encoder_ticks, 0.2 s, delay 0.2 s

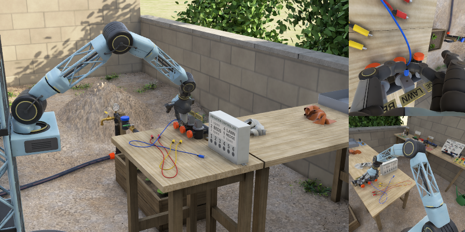R joints 12 49 24 85 11 47 -97, 827 171 85, 1 44 -90, -7 89 44, 2, tips 0 -14 157, 30 95 176, 0 11 160, -30 106 172. Torso joints 458. Camera 84 -1986 883, 30 90 -32, 95 -32 0
2186,2610,2327,3015,2174,2577,941,2,0,-14,157,30,95,176,0,11,160,-30,106,172,458

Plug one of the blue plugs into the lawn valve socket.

2195,2607,2335,3020,2183,2552,935,0,0,-9,155,30,95,176,0,2,155,-30,109,170,458
